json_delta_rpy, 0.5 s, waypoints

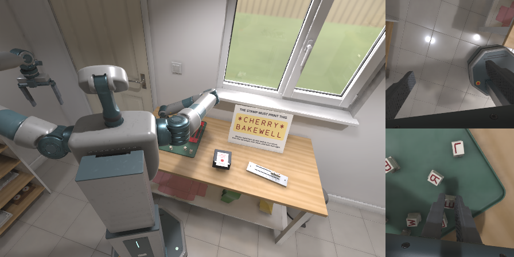R 521 -198 38, 0 0 -100, -32 95 0, 18. L 475 441 456, 0 0 -100, 0 -100 0, 128. Base. Camera -543 -174 1112, 72 -16 -67, -18 -98 4

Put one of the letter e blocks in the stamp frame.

{"right": {"position": {"x": -48.5, "y": -69.5, "z": 62.4}, "rotation": {"roll": -0.2, "pitch": -0.1, "yaw": -12.9}, "grip": 0.00}, "left": {"position": {"x": -0.5, "y": 0.0, "z": 0.3}, "rotation": {"roll": 0.0, "pitch": -0.1, "yaw": 0.0}}, "base": {"forward": 0.0, "left": -0.1, "turn_left": 0.0}}
